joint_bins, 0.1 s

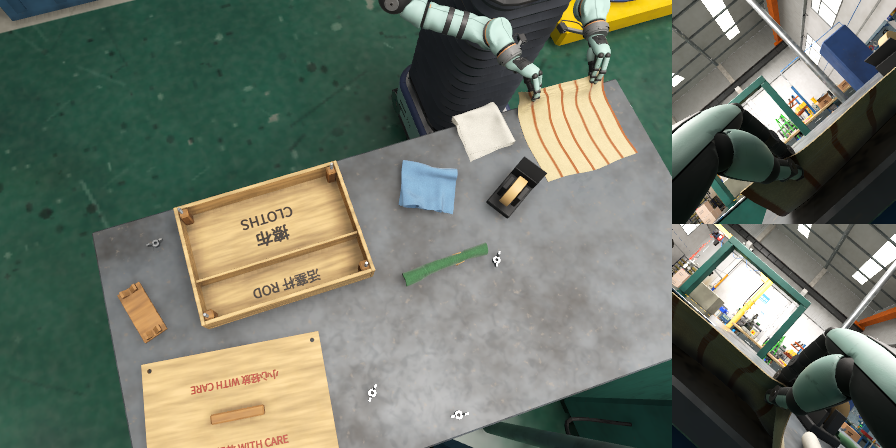R joints 1 32 -51 115 -50 -49 102, 388 -94 901, 69 21 -69, 69 11 72, 0, tips 12 32 105, 17 40 105, 3 40 106. L joints -6 22 -43 114 -53 -38 89, 388 78 901, 69 -21 -69, -69 10 -72, 0, tips 11 -33 106, 17 -41 105, 6 -41 107. Torso joints 337. Base. Camera 937 -850 2091, -29 10 -95, 31 95 1

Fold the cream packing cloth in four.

134 129 131 136 164 117 110 0 128 128 128 128 128 128 128 128 128 136 130 129 136 166 110 111 1 128 128 128 128 128 128 128 128 128 128 128 128 128
